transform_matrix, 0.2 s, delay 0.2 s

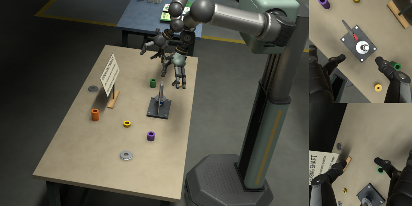R 565 -220 1024, 60 -7 -80, -76 -37 -54, 64, tips 0 -42 145, 23 102 130, 0 40 147, -23 102 130. L 483 28 1026, 33 16 -93, 49 -87 3, 69, tips 0 44 145, 23 -95 135, 0 -42 146, -23 -95 135. Base. Camera 814 1660 2065, -13 -80 -58, -99 11 7
right matrix: 0.254 -0.757 0.602 0.565 -0.928 -0.366 -0.069 -0.220 0.272 -0.542 -0.795 1.024; gripper: 0.064; thumb: 0.000 -0.042 0.145; index: 0.023 0.102 0.130; middle: 0.000 0.040 0.147; ring: -0.023 0.102 0.130
left matrix: 0.807 0.490 0.329 0.483 0.466 -0.871 0.155 0.028 0.363 0.028 -0.932 1.026; gripper: 0.069; thumb: 0.000 0.044 0.145; index: 0.023 -0.095 0.135; middle: 0.000 -0.042 0.146; ring: -0.023 -0.095 0.135
base: 0.000 0.000 0.000

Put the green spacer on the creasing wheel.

right matrix: 0.724 -0.319 0.612 0.530 -0.378 -0.925 -0.035 -0.185 0.577 -0.206 -0.790 0.963; gripper: 0.063; middle: 0.000 0.040 0.146
left matrix: 0.775 0.479 0.413 0.487 0.463 -0.875 0.146 0.097 0.430 0.078 -0.899 1.089; gripper: 0.071; thumb: 0.000 0.045 0.145; index: 0.023 -0.102 0.130; middle: 0.000 -0.043 0.146; ring: -0.023 -0.102 0.130
